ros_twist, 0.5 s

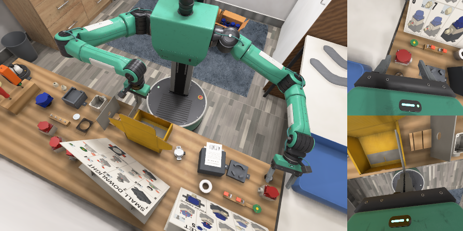R 512 -109 173, 4 -4 -100, -16 -99 3, 2. L 711 601 116, 65 -3 -76, -5 -100 0, 78. Base. Camera 965 154 964, -47 -8 -88, -26 97 5

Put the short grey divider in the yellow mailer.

right_twist: {linear: {x: 0.078, y: 0.154, z: -0.035}, angular: {x: 0.02, y: -0.01, z: 0.01}}
right_gripper: {position: 0.000}
left_twist: {linear: {x: 0.000, y: 0.001, z: -0.001}, angular: {x: 0.00, y: 0.00, z: 0.00}}
left_gripper: {position: 0.078}
cmd_vel: {linear: {x: 0.000, y: 0.000}, angular: {z: 0.000}}
